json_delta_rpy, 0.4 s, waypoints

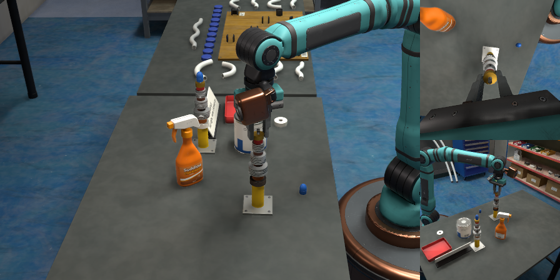R 645 240 230, 0 0 -100, -100 -10 0, 28. Camera 939 1421 967, -12 -84 -53, -99 17 -4

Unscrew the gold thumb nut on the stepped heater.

{"arm": {"position": {"x": 0.4, "y": 0.4, "z": 2.7}, "rotation": {"roll": 0.0, "pitch": 0.1, "yaw": 55.9}, "grip": 0.00}}
